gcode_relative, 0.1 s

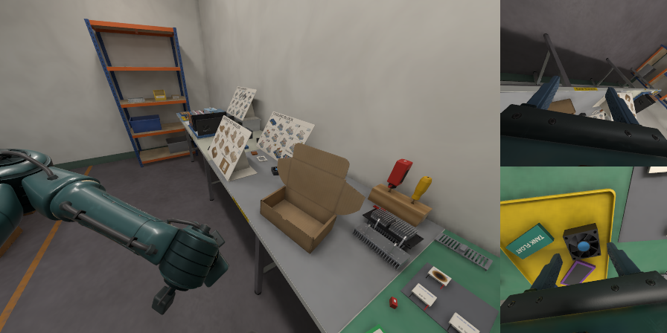R 233 -662 60, 12 -17 -98, 79 62 -1, 78. L 375 108 153, 58 11 -81, 57 66 50, 80. Base. Camera 119 1 544, 86 1 -50, 1 -100 0

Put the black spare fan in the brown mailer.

T1 G91 G1 X0.0 Y0.1 Z-7.4
